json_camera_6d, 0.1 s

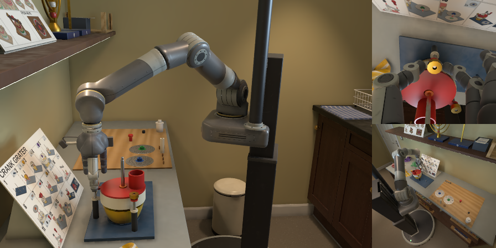R -305 189 1165, -3 96 29, -22 -29 93, 33, tips 0 -29 176, 30 96 176, 0 27 178, -30 96 176. Base. Camera 672, 3 -96 -28
{"arm": {"position": [-0.305, 0.189, 1.165], "rotation": [-0.976, 0.031, -0.216, -0.215, -0.286, 0.934], "gripper": 0.033, "thumb": [0.000, -0.029, 0.176], "index": [0.030, 0.096, 0.176], "middle": [0.000, 0.027, 0.178], "ring": [-0.030, 0.096, 0.176]}, "base": [0.000, 0.000, 0.000]}

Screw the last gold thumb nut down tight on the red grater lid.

{"arm": {"position": [-0.306, 0.188, 1.165], "rotation": [-0.772, 0.155, -0.617, -0.635, -0.239, 0.735], "gripper": 0.034, "thumb": [0.000, -0.029, 0.176], "index": [0.030, 0.116, 0.165], "middle": [0.000, 0.027, 0.178], "ring": [-0.030, 0.113, 0.167]}, "base": [0.000, 0.000, 0.000]}
